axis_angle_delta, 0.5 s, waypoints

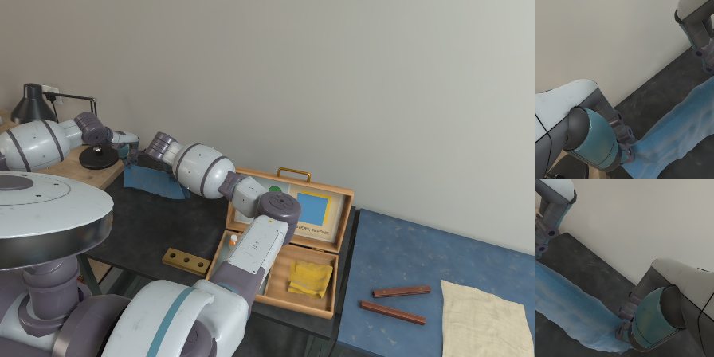R 783 164 146, 1 0 -100, 100 8 2, 0, tips 21 46 153, 30 62 155, 6 60 154. L 798 355 145, 2 1 -100, -98 20 -2, 0, tips 22 -45 154, 31 -61 154, 6 -60 154. Base. Camera -163 -361 1096, 73 13 -67, 25 -97 8

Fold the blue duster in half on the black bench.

right position: -10.8 -1.2 -2.1; rotation: -0.48 0.78 -0.40 1.1; thumb: 0.4 3.1 -1.3; index: -0.2 -2.1 -1.0; middle: 0.1 -0.8 -0.5
left position: -10.8 -1.4 -2.0; rotation: -0.53 0.83 -0.20 0.6; thumb: 0.3 -3.3 -1.4; index: -0.3 2.0 -0.8; middle: 0.1 0.8 -0.4
base: 0.0 0.0 0.0
